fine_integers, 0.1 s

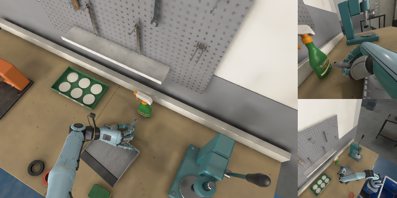R 910 224 54, 75 -25 -61, -16 -97 19, 16, tips 19 48 147, 27 83 152, 4 80 147, -15 67 138, -45 147 101. Camera 658 -20 1093, 39 19 -90, 47 -88 1
91007,22350,5403,26135,-947,12393,1596,1947,4807,14714,2693,8338,15204,394,8028,14650,-1477,6722,13841,-4518,14689,10133

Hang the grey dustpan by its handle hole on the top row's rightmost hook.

90171,22519,8463,25283,-1034,13797,124,2157,7364,13638,2576,7133,14949,460,6809,14153,-1360,5728,13299,-4230,14431,10452
